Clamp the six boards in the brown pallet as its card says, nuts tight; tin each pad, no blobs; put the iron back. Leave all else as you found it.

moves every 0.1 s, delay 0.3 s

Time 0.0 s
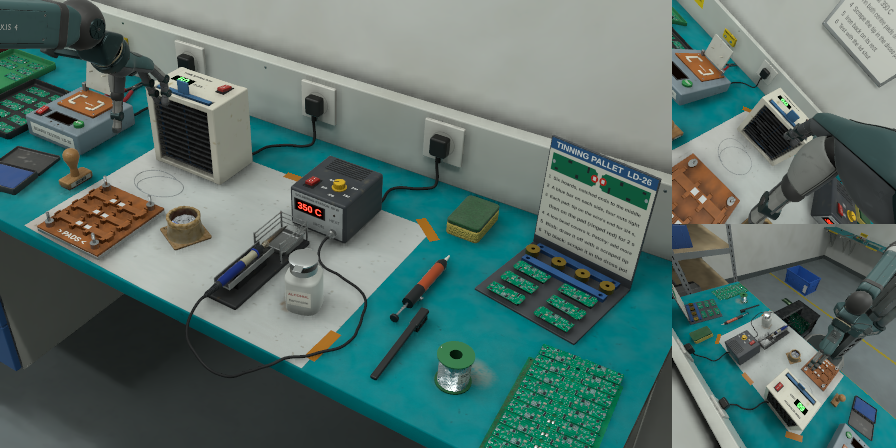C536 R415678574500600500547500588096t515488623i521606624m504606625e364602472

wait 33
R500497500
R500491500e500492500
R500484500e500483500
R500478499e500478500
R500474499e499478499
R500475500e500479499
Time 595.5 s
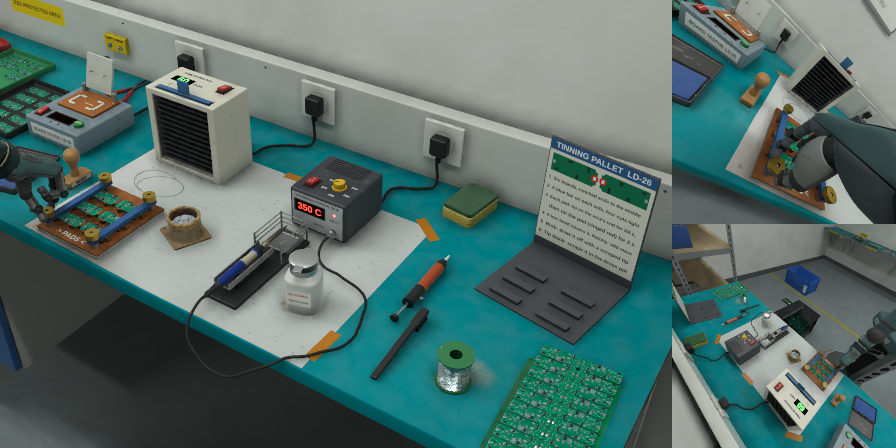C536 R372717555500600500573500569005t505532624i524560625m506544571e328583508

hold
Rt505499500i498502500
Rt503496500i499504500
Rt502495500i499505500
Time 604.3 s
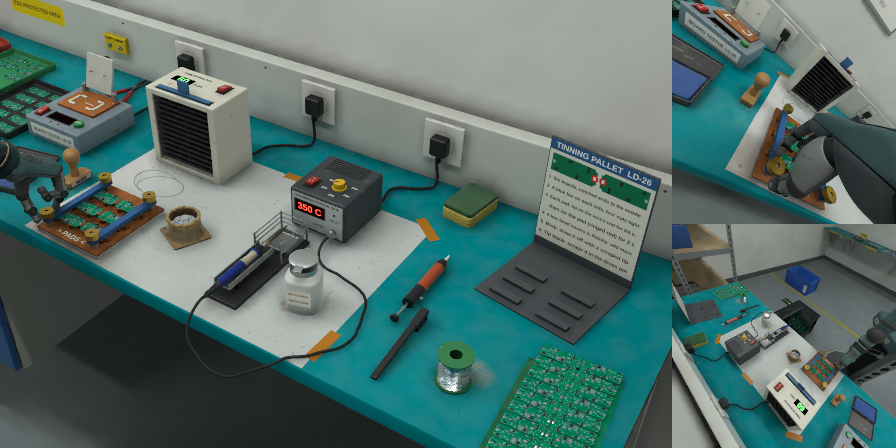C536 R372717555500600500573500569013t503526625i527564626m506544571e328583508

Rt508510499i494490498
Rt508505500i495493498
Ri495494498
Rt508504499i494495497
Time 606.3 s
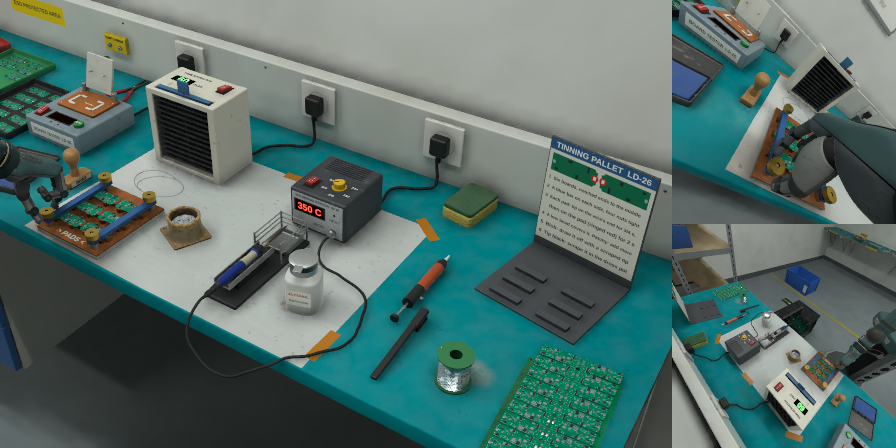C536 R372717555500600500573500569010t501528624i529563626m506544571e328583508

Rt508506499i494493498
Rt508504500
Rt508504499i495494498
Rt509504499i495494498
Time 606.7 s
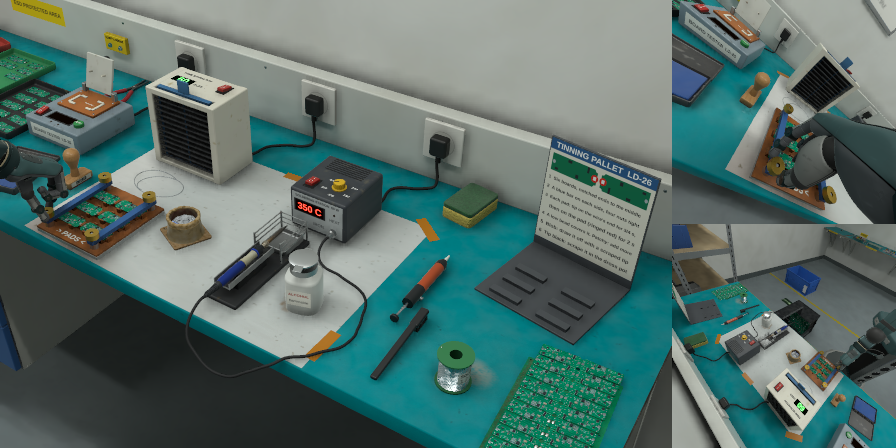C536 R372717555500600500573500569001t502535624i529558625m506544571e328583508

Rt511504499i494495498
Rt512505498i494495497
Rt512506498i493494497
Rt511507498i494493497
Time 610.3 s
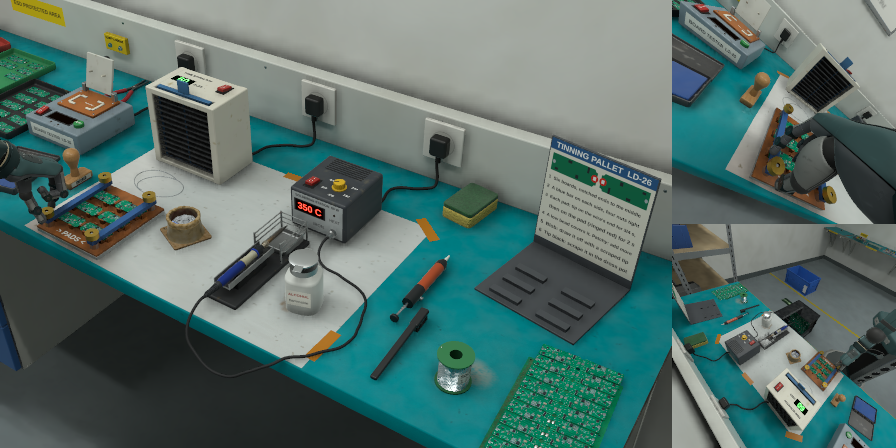C536 R372717555500600500573500569005t500531624i531560626m506544571e328583508

Ri495494498
Rt508504499i495495498
Rt509504499i494495498
Rt510504498i493495497
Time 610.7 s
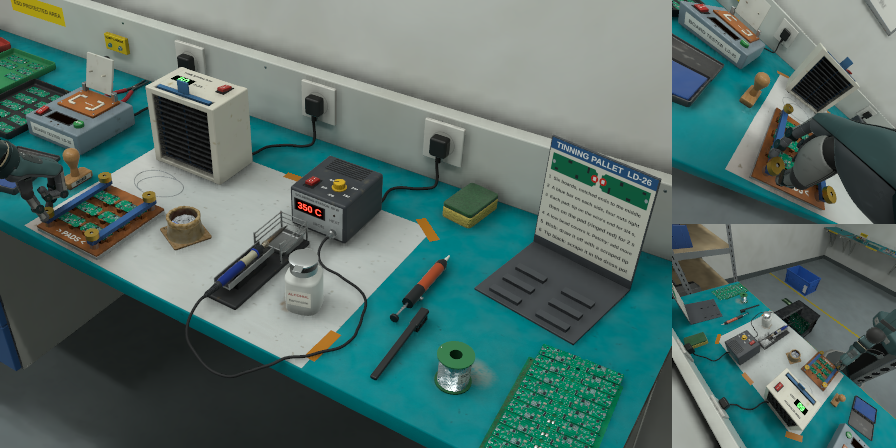C536 R372717555500600500573500569001t503534624i528557625m506544571e328583508

Rt512504498i493495497
Rt512505498i493495497
Rt513506499
Ri496493498
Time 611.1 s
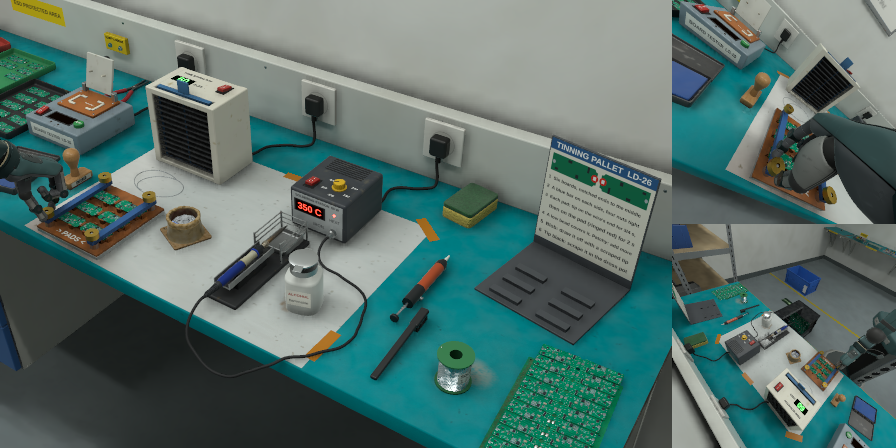C536 R372717555500600500572500569005t505532623i522560625m506544571e328583508

Rt510506499i499493498
Rt508501500i499499500
Rt508495500i499505500
Rt508494500i499506500
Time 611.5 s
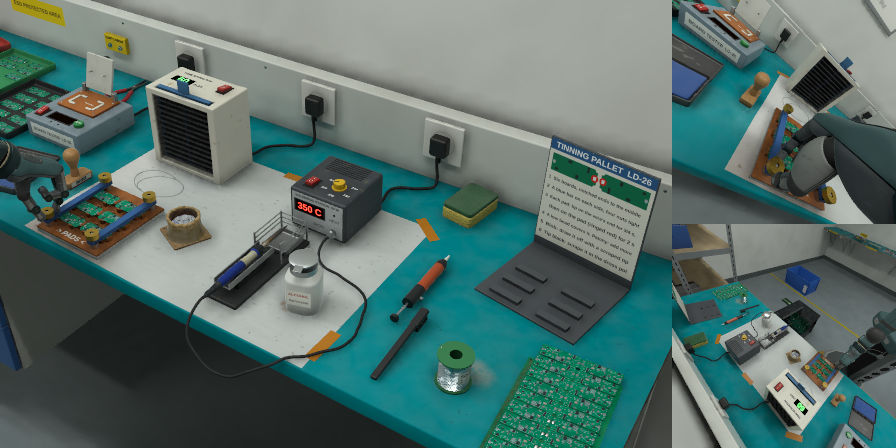C536 R372717555500600500573500569008t509530624i516562625m506544571e329583508

Rt505496500
Rt500497500
hold
Ri501500500
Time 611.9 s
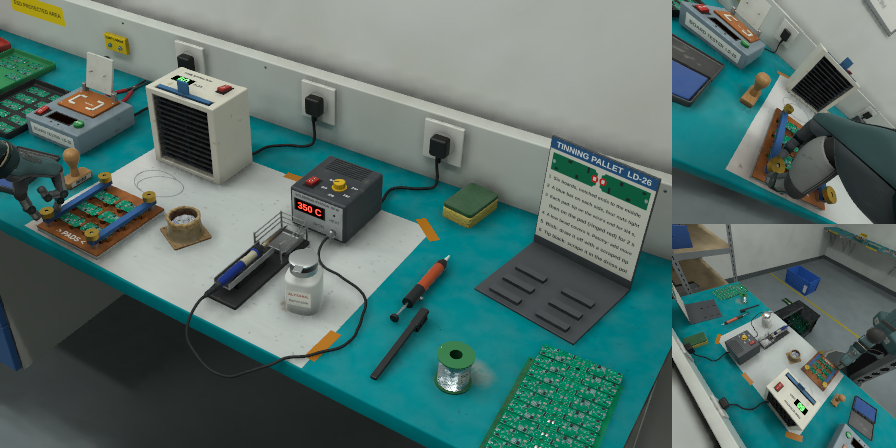C536 R372717555500600500573500569016t516525624i515567625m506544571e328583508

Rt500501500i500501500m500500501
Rt500501500m500500502
Rm500500502
Rm500500502
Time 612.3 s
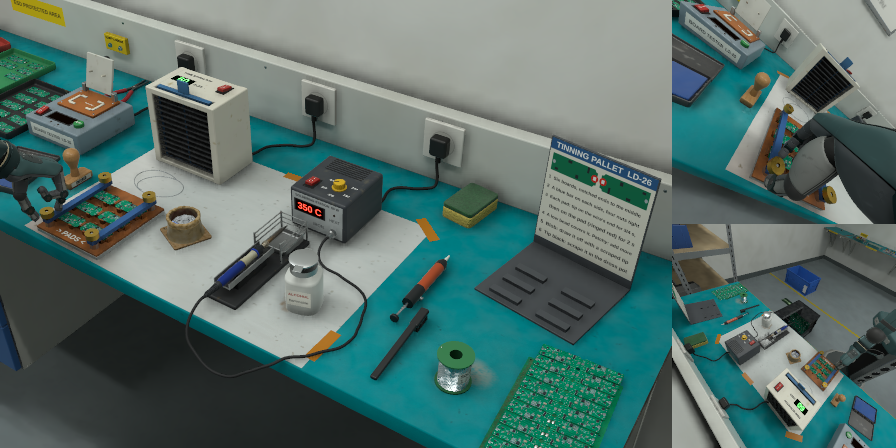C536 R372717555500600500573500569017t516523624i516568625m506544571e328583508

Rm500500502
hold
hold
R500496500t499498500i500502500
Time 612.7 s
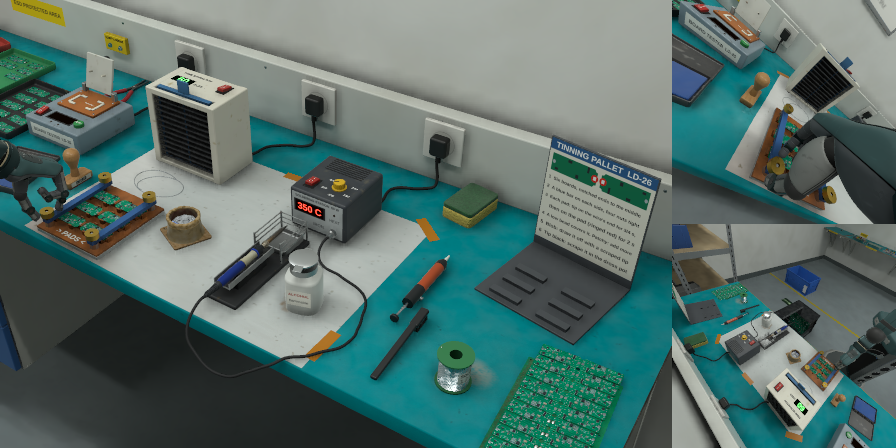C536 R372717555500600500573500569017t516524624i515569625m506543574e328583508

R500491500
R500482500
R500475499
R500474499
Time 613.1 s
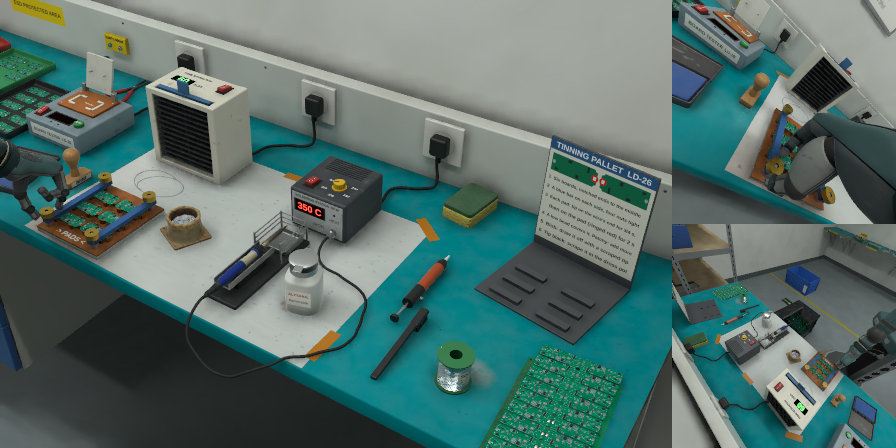C536 R372715555500600500573500569019t515523624i515570625m506544574e327582507

R500478500
R500488501
R500496500
hold
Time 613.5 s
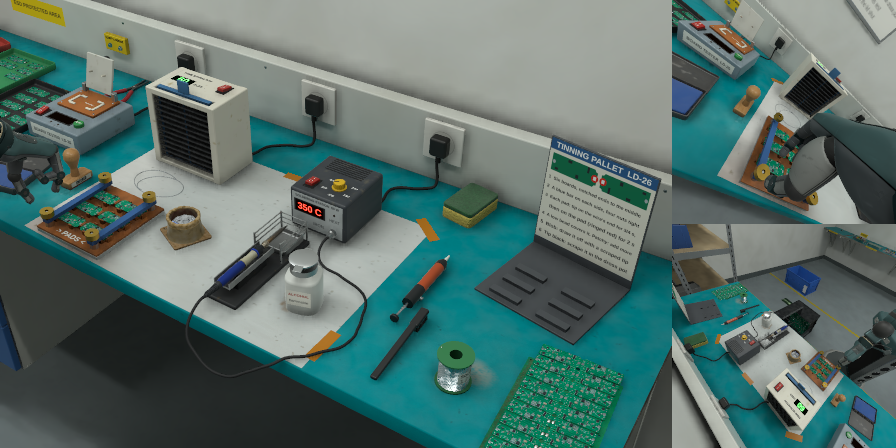C536 R372705554500600500573500569020t515523624i515571625m506544574e321577500

R500500500
hold
Rt500498501i500503501m500500502
Rt500490502i501511502m499500514
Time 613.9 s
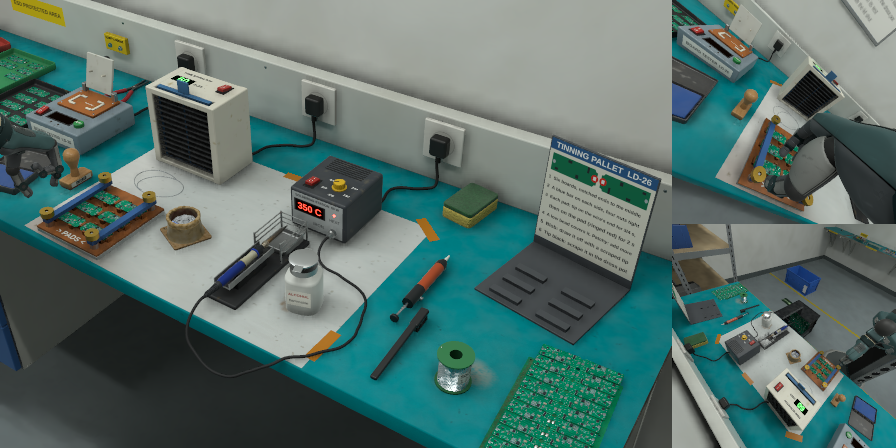C536 R372704554500600500573500569020t515523624i515571625m506544574e320576500

Rt500478501i504525501m498515536
Rt500472499i505526499m498545546
Rt500475497i507523497m500560535
Rt500484497m502544515
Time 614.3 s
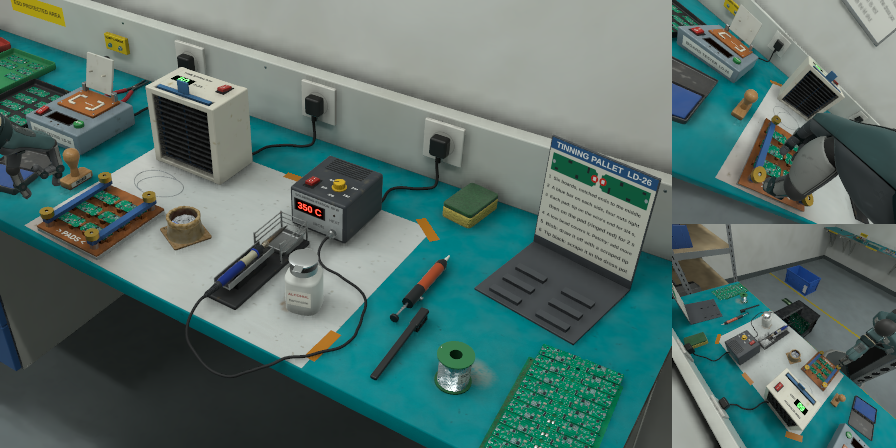C536 R372704555500600500573500569035t515513626i516583627m505544590e320576500

Rm502523502
Rm501510500
hold
Rt500508502i501494501m500494500
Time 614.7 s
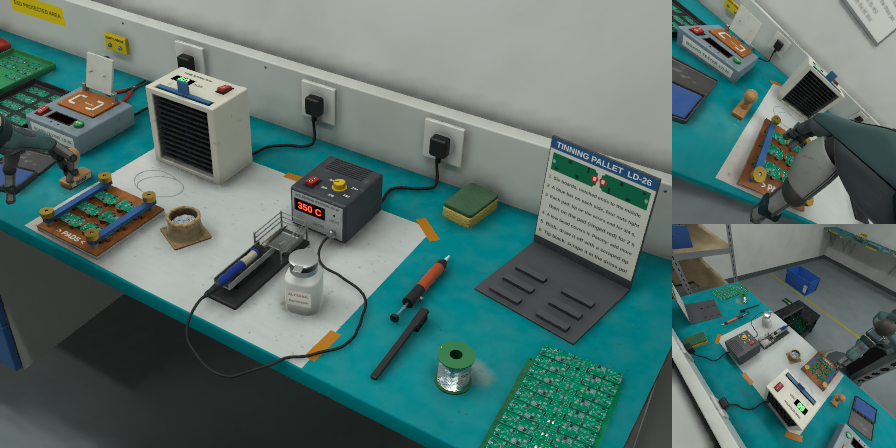C536 R372704555500600500573500569096t515489623i523605624m506600625e320576500

Rt500518502i500485501m500488500
Ri500486501
Rt500512500i500489500m500488500
Rt500510500i500489500m500488500
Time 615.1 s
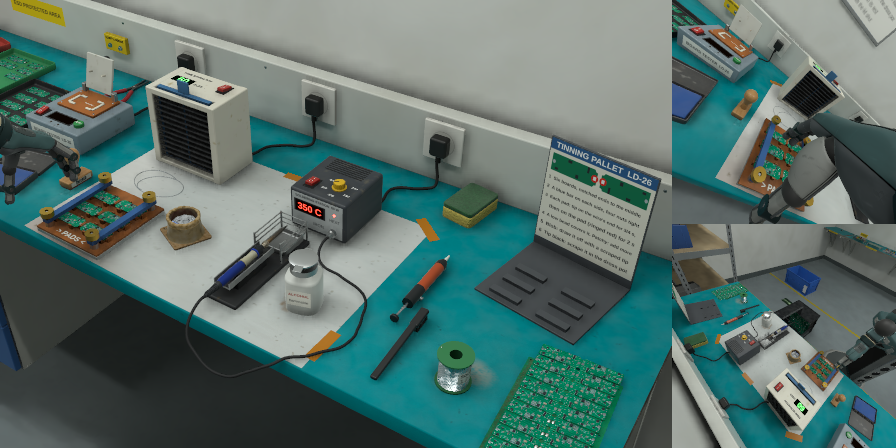C536 R372704555500600500573500569089t515495624i524598626m506599625e320576500

Rt500512500i500489500m500488500
Rt500512500i500489500m500488500
Rt500510500i500489500m500488500
Rt500509500i500488500m500488500
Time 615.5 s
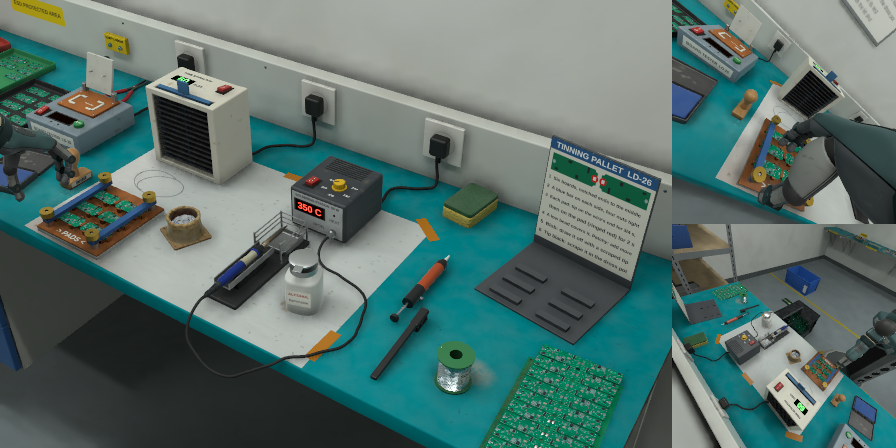C536 R372704555500600500573500569058t515511625i523583626m506584625e320576500

Rt500499500i500499500m500499500
Rt501505499i500497499m500497499
Rt500501500i500499500m500499500
Rt500505499i500495499m500496499
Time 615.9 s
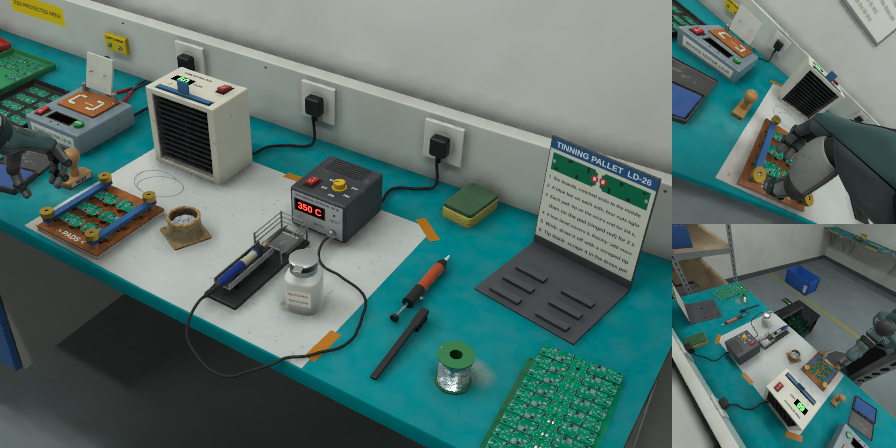C536 R372704555500600500573500569035t515521625i524571626m506572626e320576500

Rt500506499i500494499m500496499
Rt500501500i500499500m501500500
Rt500503500i500499500m500499500
Rt500499501i500502501m500501501
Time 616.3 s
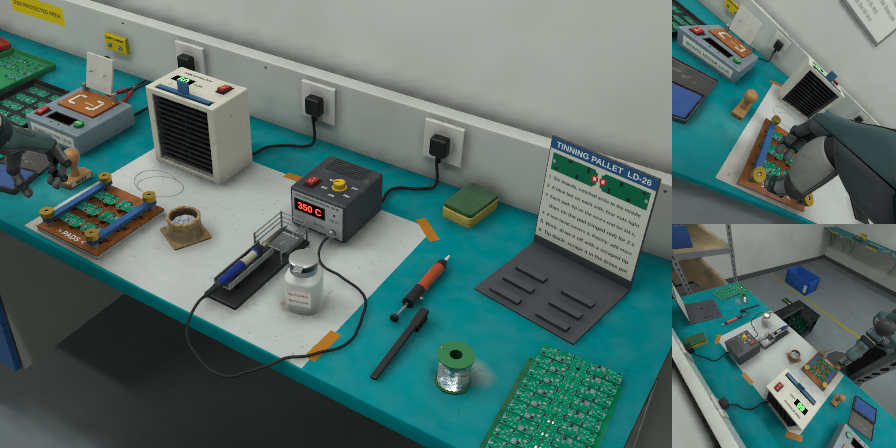C536 R372704555500600500573500569029t515525624i524568625m506569625e320576500

Rt500504500i500499500m500498500
Rt500501500i500500501m500500501
Rt500499500m500499500
Ri500501500
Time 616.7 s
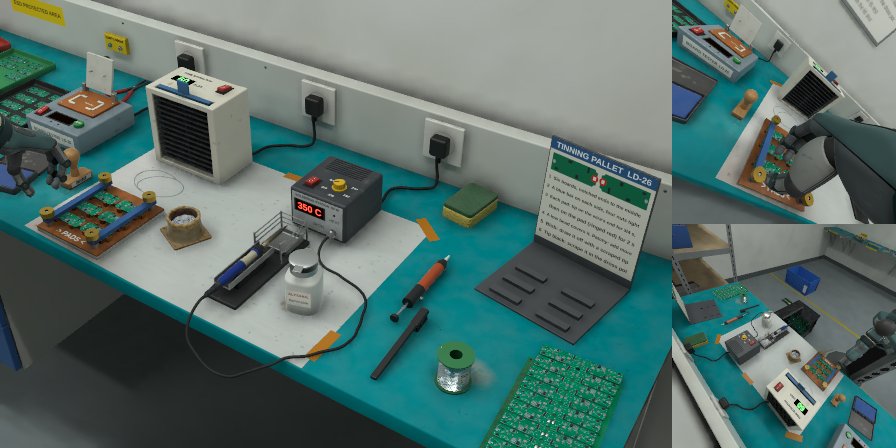C536 R372704555500600500573500569028t515526624i524568625m506569625e320576500

hold
hold
hold
R510500493500504501500
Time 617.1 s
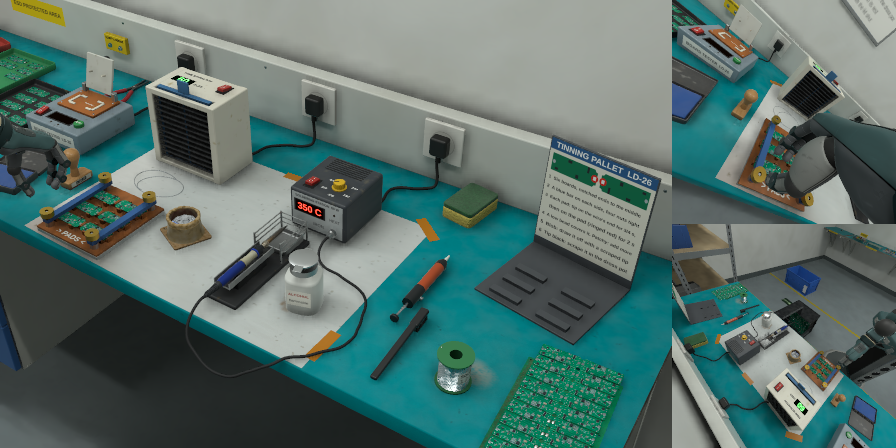C536 R372704555500600500573500569028t515526624i524568625m506569625e320576500

R520500486500508502500
R528500482501512503500
R531500479501515505500
R533500478501516506500
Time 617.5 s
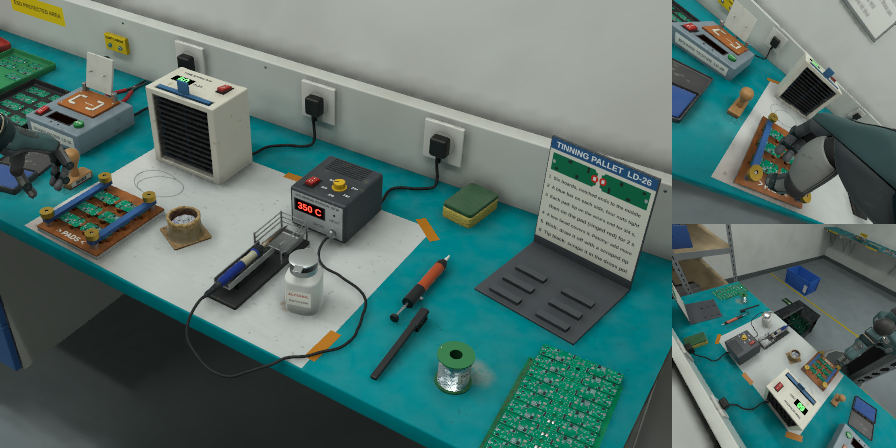C536 R376704552498600500577501564028t515525624i524568625m506568625e322576499

R534500477501516507500
R534500476501517507500
R535500475501517506500
R535500475502517506500
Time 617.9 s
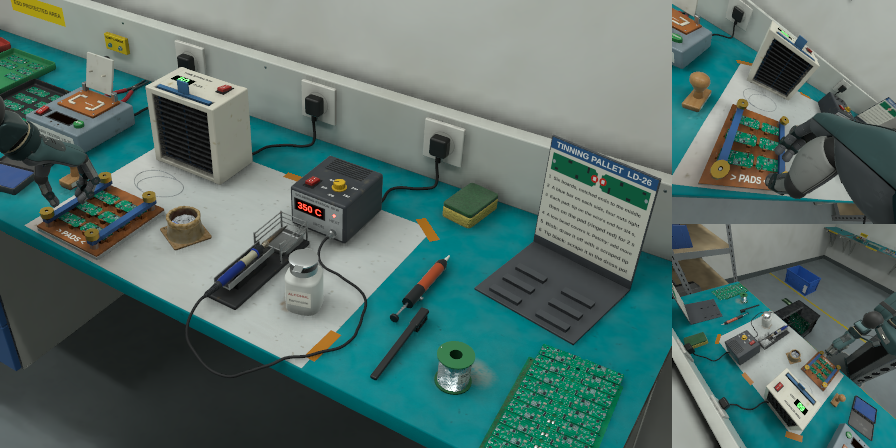C536 R389704543489599503589508545028t515525624i524569625m506568625e327578497

R535500475502517506500
R535500475501516506500
R536500474501516506500
R536500474502517506500
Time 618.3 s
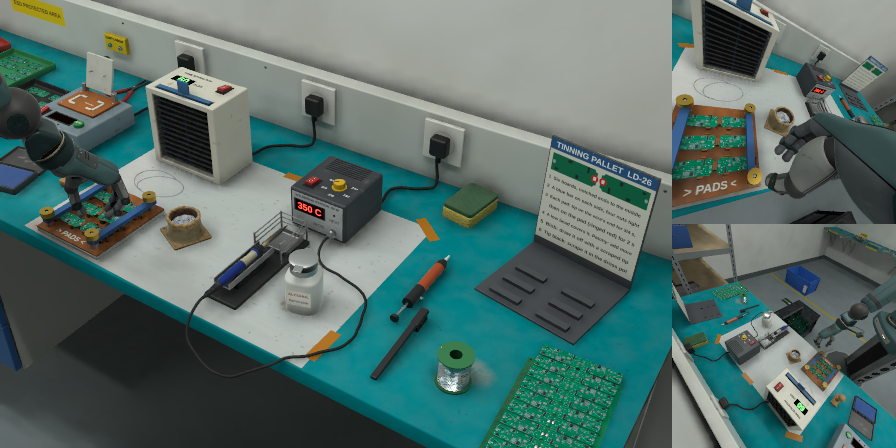C536 R404704534481598510596517521028t515525624i524569625m506568625e335581494

R536500473502517506500
R537500473502517506500
R537500473502517506500
R537501473502516506500
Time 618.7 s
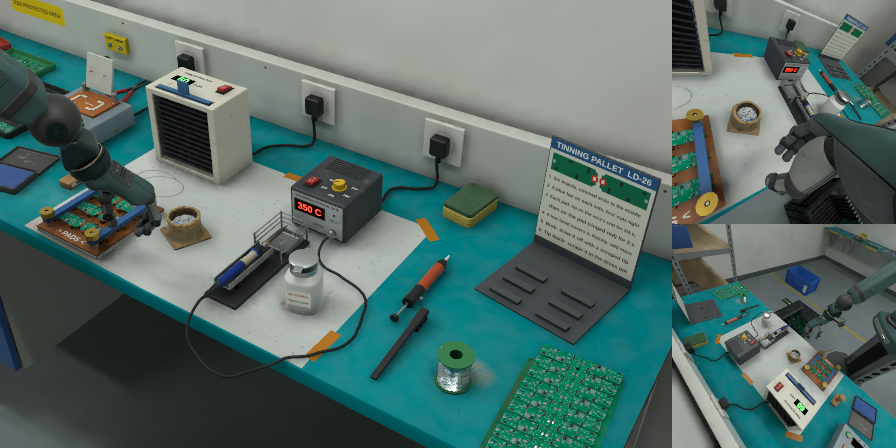C536 R419704524474595518596527497028t515525624i524569625m506568625e343586491

R538501472502516506500
R538500472502517506500
R538500472502517506500
R538502472502516506500
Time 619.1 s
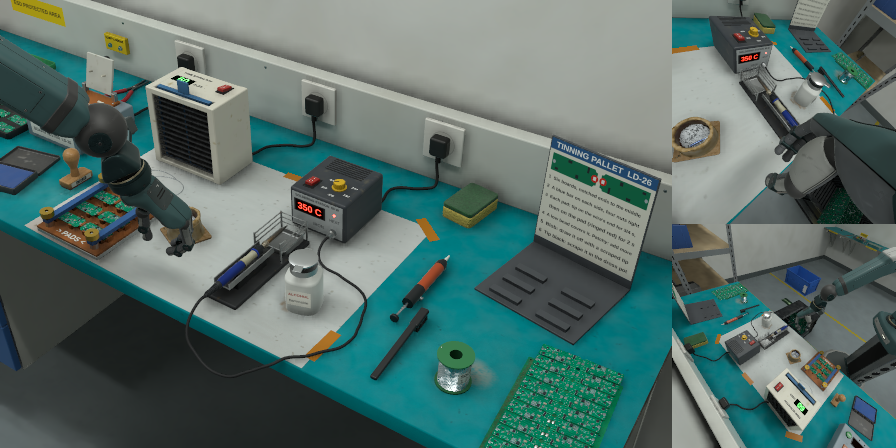C536 R435704513471592528589536474028t515525624i524569625m506568625e353594487

R536504474502514505500
R529507479501510502500
R520508486500505500500
R510505492500502500500
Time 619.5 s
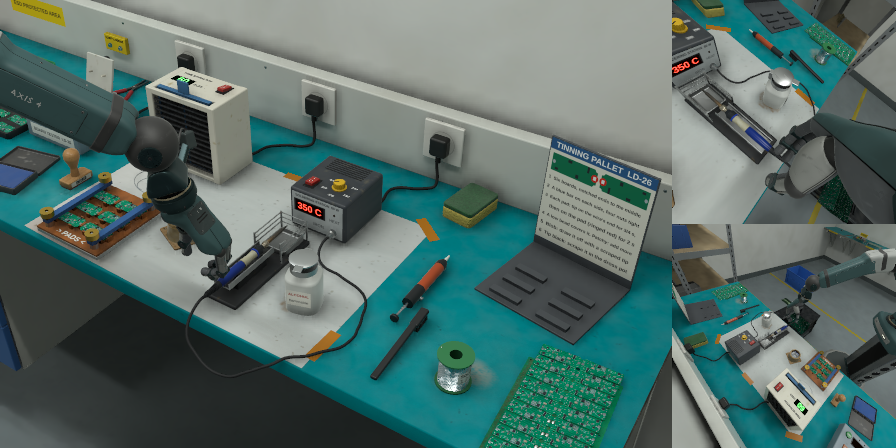C536 R452705502470588538577545455028t515525624i524569625m506568625e364607482

R503502497
hold
hold
hold
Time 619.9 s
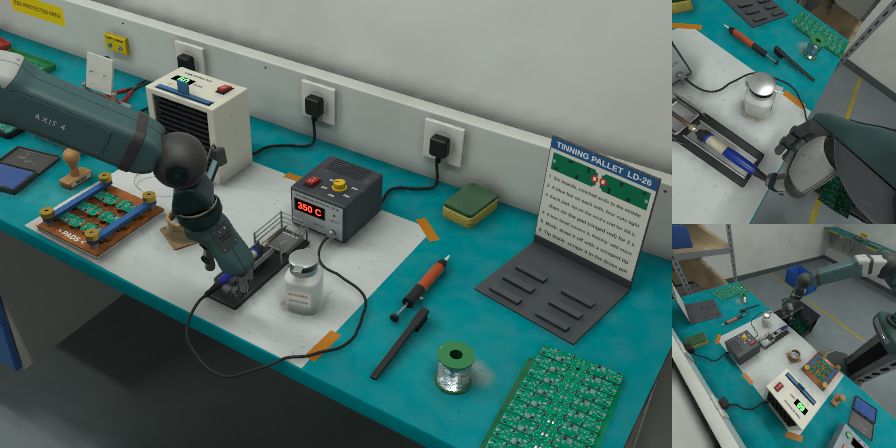C536 R457707498471587539574546451028t515525624i524569625m506568625e368613481

hold
hold
hold
hold
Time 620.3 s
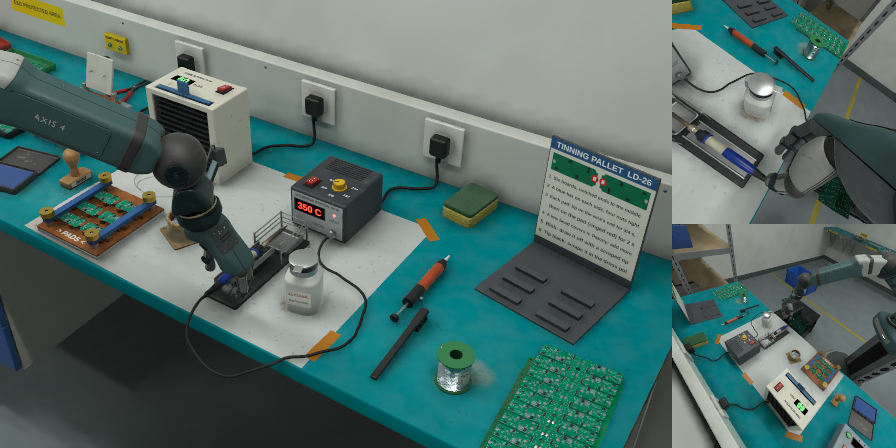C536 R457707498472587539574546451028t515525624i524569625m506568625e368613481

hold
hold
hold
hold
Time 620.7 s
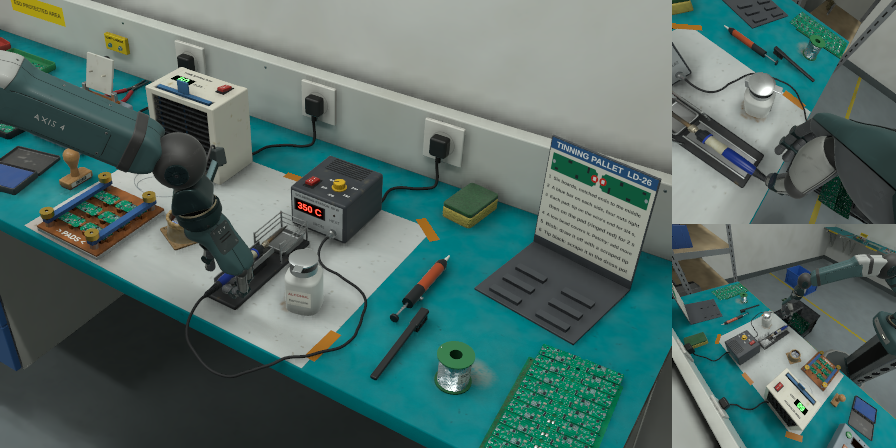C536 R457707498472587539574546451028t515525624i524569625m506568625e368613481

hold
hold
hold
hold
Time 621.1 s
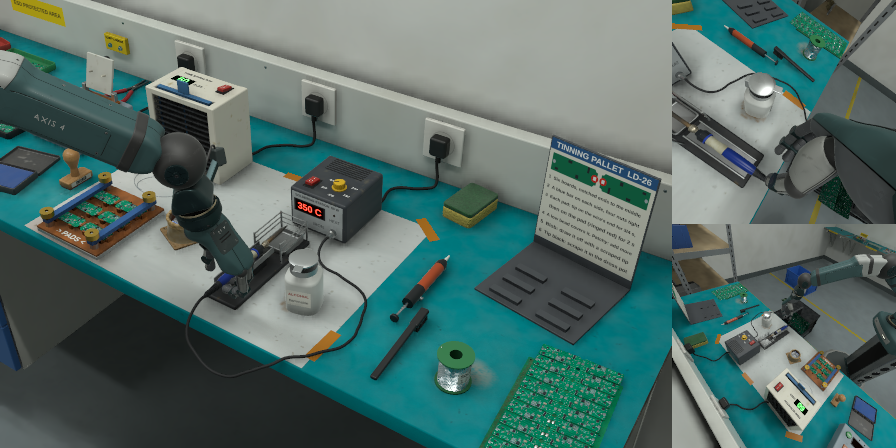C536 R457707498472587539574546451028t515525624i524569625m506568625e368613481

hold
hold
hold
hold
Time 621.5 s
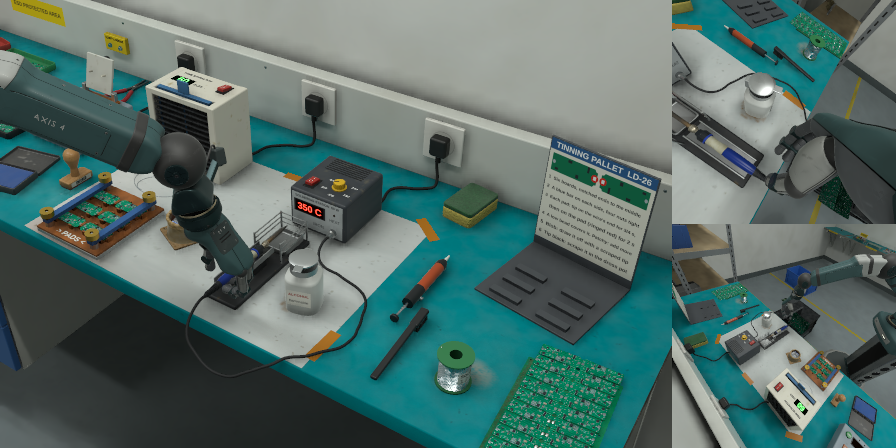C536 R457707498472587539574546451028t515525624i524569625m506568625e368613481

hold
hold
hold
hold
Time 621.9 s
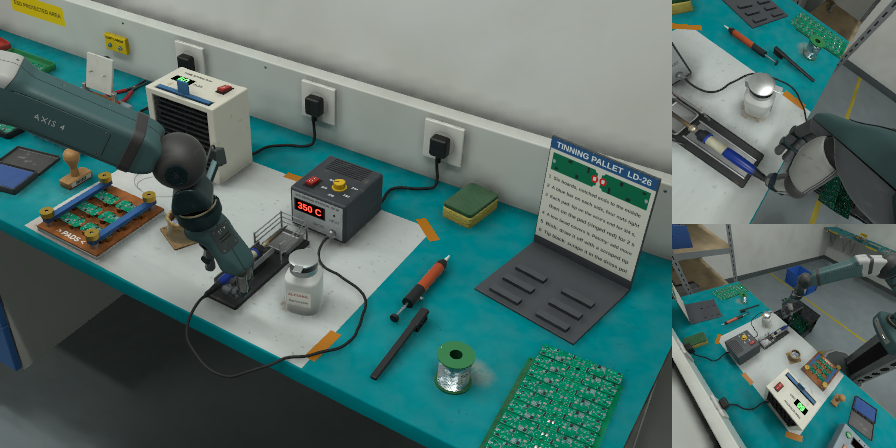C536 R457707498472587539574546451028t515525624i524569625m506568625e368613481

R497510506
R495519511500499500500
R495520511
R495516508
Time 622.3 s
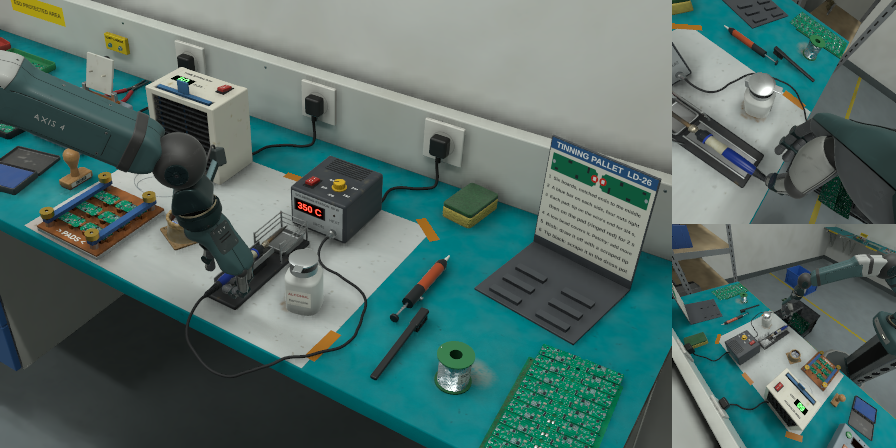C536 R457708499472587540574546451028t515525624i524569625m506568625e368613481

R495513506
R496511506500500500500
R498507504
hold
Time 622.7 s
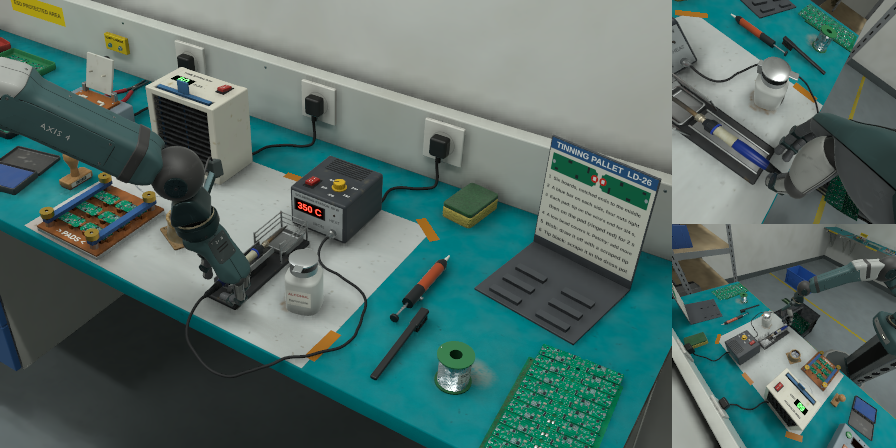C536 R455716503471587540575546452028t515525624i524569625m506568625e369615483

hold
Rt500505500i500495500m500495500
hold
Rt500505500i500495500m500495500
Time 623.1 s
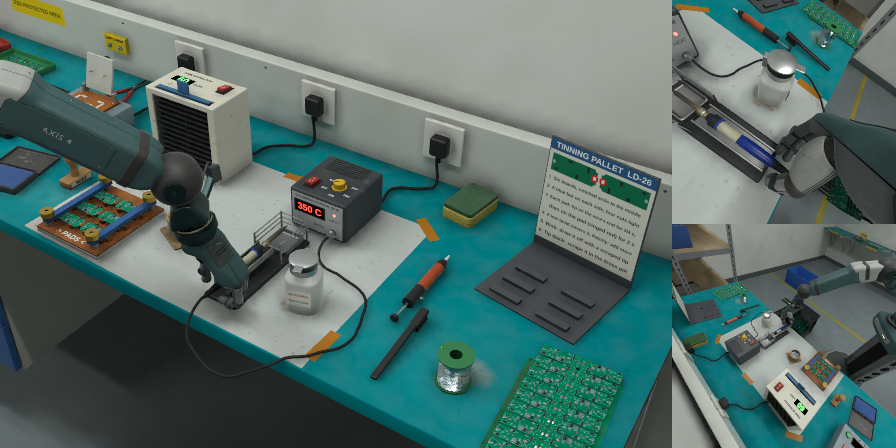C536 R454718504471587540575546452028t515525624i524569625m506568625e369616484

Rt500504500i500495500m500495500
Rt500504500i500495500m500495500
Rt500504500i500494500m500495500
Rt500504500i500494500m500495500
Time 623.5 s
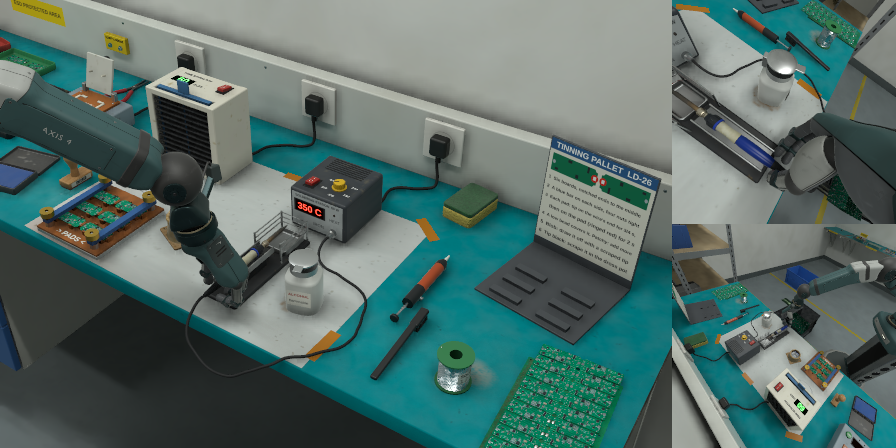C536 R454718504471587540574546452017t515531624i524563626m506563625e369616484

Rt500504500i500494500m500495500
Rt500499500i500499500m500495500
Rt500502499i500497499m500499499
Rt501509497i499495498m500498498
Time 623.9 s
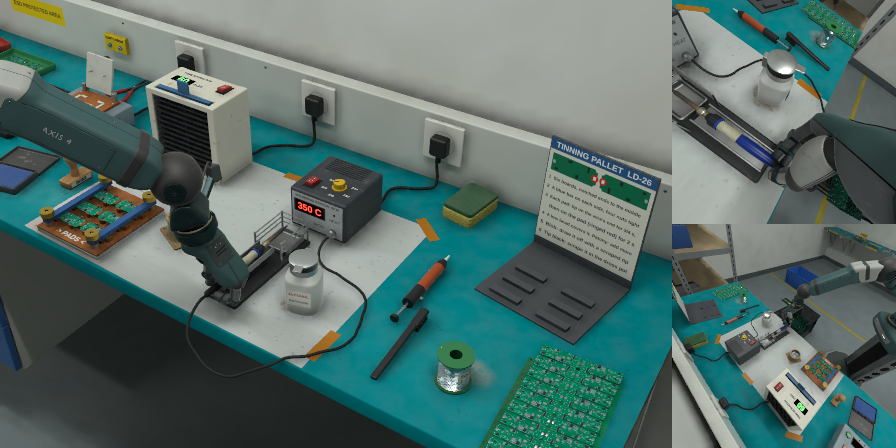C536 R454718504471587540575546452009t515533625i524558626m506557626e369616484

Rt501516495i499493497m500496497
Rt502518494i498492497m499494497
Ri498491497m499493497
hold
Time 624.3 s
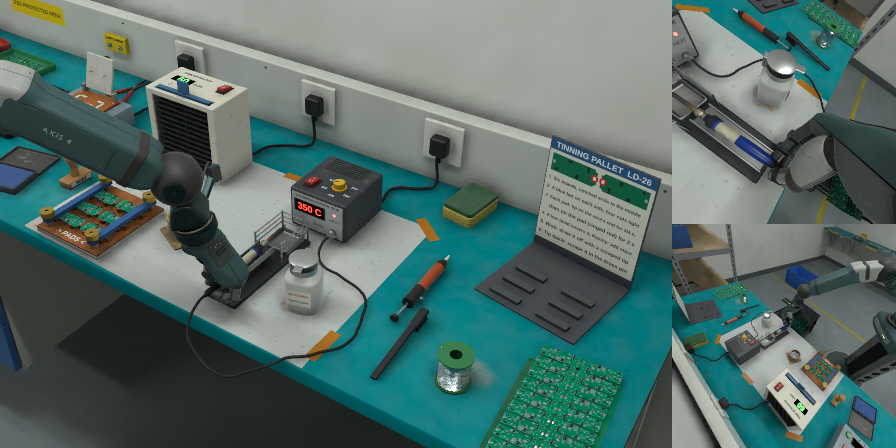C536 R454718504471587540575546452007t515534624i524557626m507556625e369616484

hold
R500492500
R500485500500501500500
R499483499501502498500
